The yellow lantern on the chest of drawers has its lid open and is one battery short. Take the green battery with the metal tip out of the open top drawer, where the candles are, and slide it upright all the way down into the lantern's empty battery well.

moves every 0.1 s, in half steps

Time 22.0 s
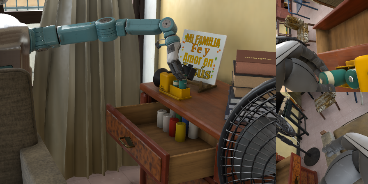C517 R369562610590535526510542410096t515488623i521606624m504606625e281567574 L549610665552585495529488595025t515474624i521434625m504434625e468569709

L500510500
L500510500
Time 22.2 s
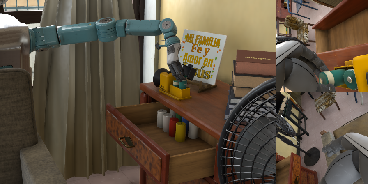C517 R369562610590535526510542410096t515488623i521606624m504606625e281567574 L549611666552585495529488595025t515475624i521434625m504434625e468570709

L500510500
L500510500
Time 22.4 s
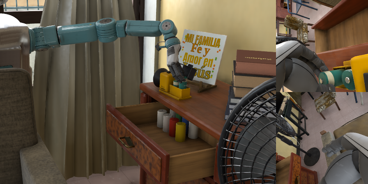C517 R369562610590535526510542410096t515488623i521606624m504606625e281567574 L549612665552585495529488595025t515474624i521434625m504434625e468570710

L499510502
L497510501
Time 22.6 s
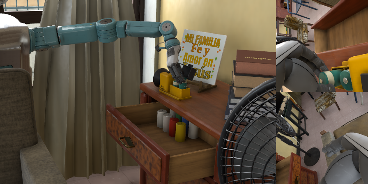C517 R369561610590535526510542410096t515488623i521606624m504606625e281567574 L549613666552585495529488595025t515474624i521434625m504434625e468571710

L500510500
L500508500
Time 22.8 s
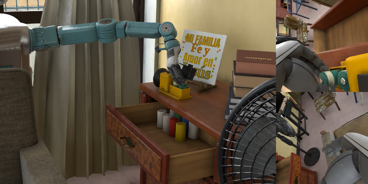C517 R369561610590535526510542410096t515488623i521606624m504606625e281567574 L549614666552585495529488595025t515474624i521434625m504434625e468571711

L501510498
L500510500
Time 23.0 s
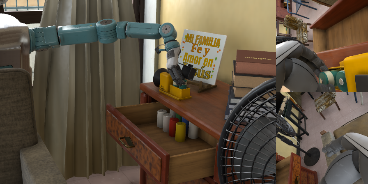C517 R369561610590535526510542410096t515488623i521606624m504606625e281567574 L549615666552585495529488595025t515474624i521434625m504434625e468572711

L498510499
L498510499
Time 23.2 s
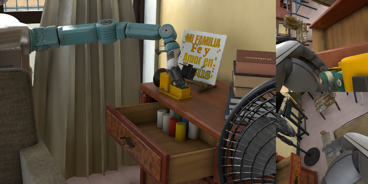C517 R369562610590535526510542410096t515488623i521606624m504606625e281567574 L549617665552585495529488595025t515474624i521434625m504434625e468572711

L500508500
L500506500
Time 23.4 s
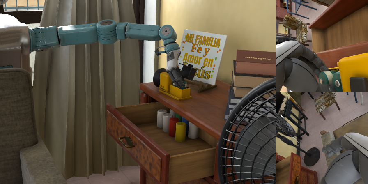C517 R369561610590535526510542410096t515488623i521606624m504606625e281567574 L549617665552585495529488595025t515475624i521434625m504434625e468572712

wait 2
Lt500488497i500508498m500505498
Lt500496499i500503499m500502499
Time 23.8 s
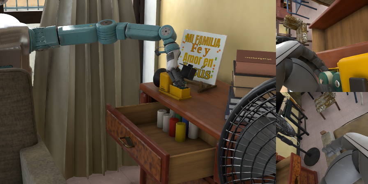C517 R369561610590535526510542410096t515488623i521606624m504606625e281567574 L549617665552585495529488595025t515475624i521434625m504434625e468572712

Lt500501500i500499500m500499500
Lt500501500i500498500m500498500
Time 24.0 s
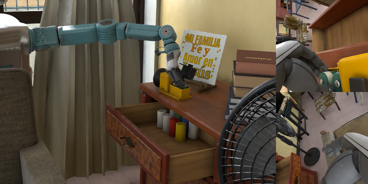C517 R369562610590535526510542410096t515488623i521606624m504606625e281567574 L549617665552585495529488595027t515476624i521434625m504434625e468572712

Lt500501500i500497500m500498500
Lt500501500i500496500m500497500
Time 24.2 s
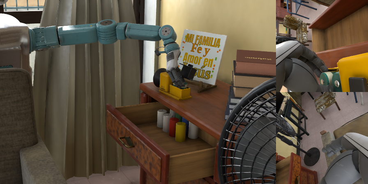C517 R369562610590535526510542410096t515488623i521606624m504606625e281567574 L549617665552585495529488595029t515477624i521434625m504432625e468572712

Lt500503500i500495501m500497500
Li500495501
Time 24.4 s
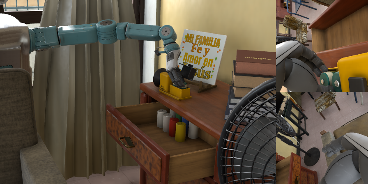C517 R369561610590535526510542410096t515488623i521606624m504606625e281567574 L549617666552585495529488595031t515478624i520432625m504430625e468572712

Li500495501
Li501495501
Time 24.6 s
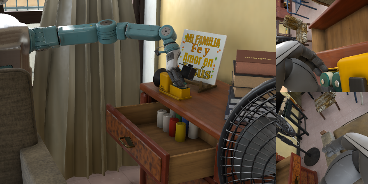C517 R369561610590535526510542410096t515488623i521606624m504606625e281567574 L549617666552585495529488595034t515480624i520431625m504429625e468572712

hold
L497496501t500499500i501495500
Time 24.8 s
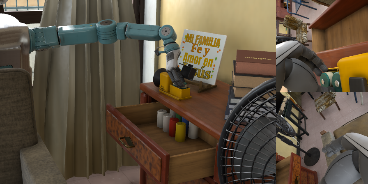C517 R369561610590535526510542410096t515488623i521606624m504606625e281567574 L549617666552585495529488595035t515480624i521431625m504429625e468572712

L494490499t500501500i501492500m500497500
L489482500501498498500i500496500
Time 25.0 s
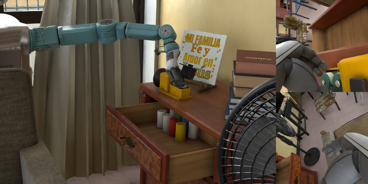C517 R369562610590535526510542410096t515488623i521606624m504606625e281567574 L549617666552585495529488595037t515480624i521426625m504429625e468572713

L485476495503496499500i500499500m500496500
L480468491503496499500t500507500i500496500m500492500
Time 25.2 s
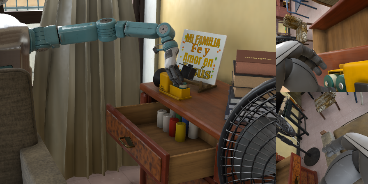C517 R369561610590535526510542410096t515488623i521606624m504606625e281567574 L547614665552585497528487595040t515480624i521424626m504426625e467570717

L475462482501494498500t500511500i500491500m500488500
L470456469500492500500
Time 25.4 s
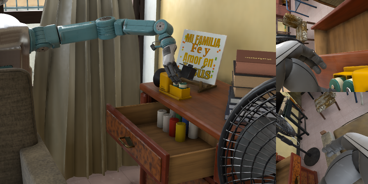C517 R369562610590535526510542410096t515488623i521606624m504606625e281567574 L545610664553585498526486596049t515485625i521421625m504420625e466569720

L469454458500490500500
L468456449499490502500
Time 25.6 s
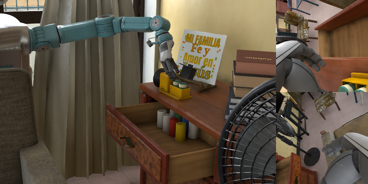C517 R369561610590535526510542410096t515488623i521606624m504606625e281567574 L541605659553585500522486596060t515490624i521416626m504415625e466567721

L473460448497490501500i500499500
L479468453497492501500
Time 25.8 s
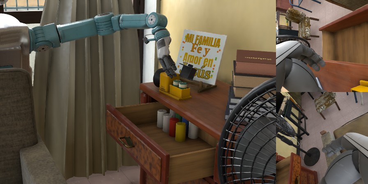C517 R369561610590535526510542410096t515488623i521606624m504606625e281567574 L538601654552585501519487597061t515491624i521415626m504415625e465564719

L484476462499494502500
L489488480
